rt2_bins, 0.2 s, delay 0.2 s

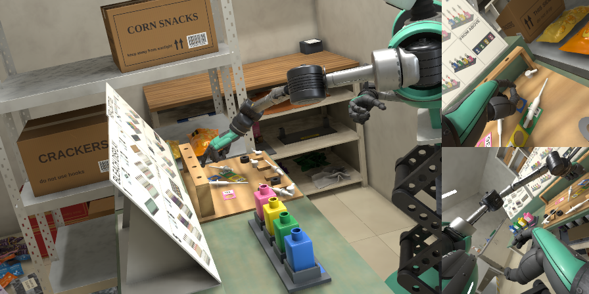R 197 -6 183, -59 80 -1, 81 59 -1, 51, tips 15 14 124, 24 80 126, 6 80 125, -10 40 66, -21 39 60. L 691 84 47, 12 5 -99, -93 -35 -13, 0, tips 33 -78 95, 29 -110 121, 5 -40 64, -10 -37 58, -22 -37 55. Base. Camera 33 1569 707, 38 -86 -34, -93 -34 -17

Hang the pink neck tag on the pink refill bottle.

0 128 128 128 128 128 128 120 128 128 128 128 128 128 128 128 128 128 128 128 128 128 128 140 124 124 129 116 110 255 128 128 128 128 128 128 128 128 128 128 128 128 128 128 128 128 128 128
